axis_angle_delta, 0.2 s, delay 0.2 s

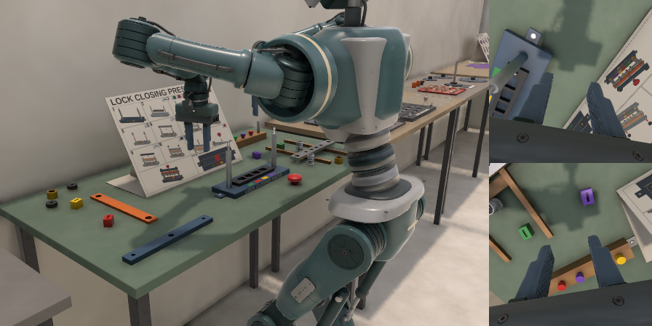R 465 -227 158, 0 1 -100, 30 95 1, 40. L 394 153 135, -1 -1 -100, 96 29 -1, 40. Base. Camera -470 994 502, 60 -73 -33, -77 -64 0

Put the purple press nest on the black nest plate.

right position: -1.4 4.5 -7.1; rotation: 0.89 -0.44 0.12 0.2
left position: 0.9 10.1 -1.2; rotation: 0.02 -0.02 1.00 9.2
base: 0.0 0.0 0.0
